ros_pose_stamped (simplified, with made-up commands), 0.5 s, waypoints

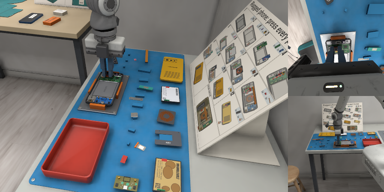R 501 260 38, 0 -1 -100, 95 -30 0, 10. Camera 502 -311 407, 17 75 -64, 98 -18 5
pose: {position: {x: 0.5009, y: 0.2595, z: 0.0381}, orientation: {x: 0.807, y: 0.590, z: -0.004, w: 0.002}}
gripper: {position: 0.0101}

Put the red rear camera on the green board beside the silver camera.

pose: {position: {x: 0.5012, y: 0.2593, z: 0.0373}, orientation: {x: 0.807, y: 0.590, z: -0.003, w: 0.002}}
gripper: {position: 0.0151}
